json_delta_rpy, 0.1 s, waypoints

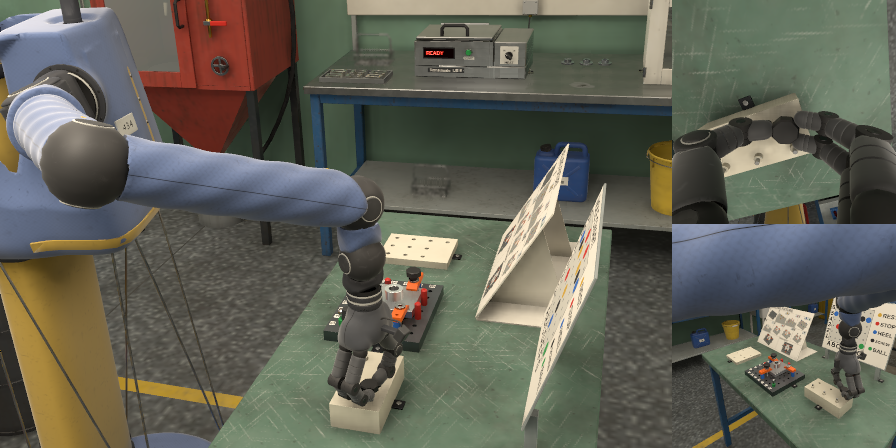R 716 -494 71, 1 -1 -100, -55 -83 0, 22, tips 0 -24 158, 15 21 160, -15 21 160. Base. Camera 871 -1678 945, -15 90 -42, 99 14 -6

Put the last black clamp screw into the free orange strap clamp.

{"arm": {"position": {"x": 0.2, "y": 1.0, "z": 26.5}, "rotation": {"roll": 0.1, "pitch": 0.0, "yaw": -0.1}, "grip": 0.05, "thumb": {"thumb_x": 0.0, "thumb_y": 4.0, "thumb_z": -1.7}, "index": {"index_x": 0.0, "index_y": -3.7, "index_z": -1.5}, "middle": {"middle_x": 0.0, "middle_y": -3.8, "middle_z": -1.5}}}
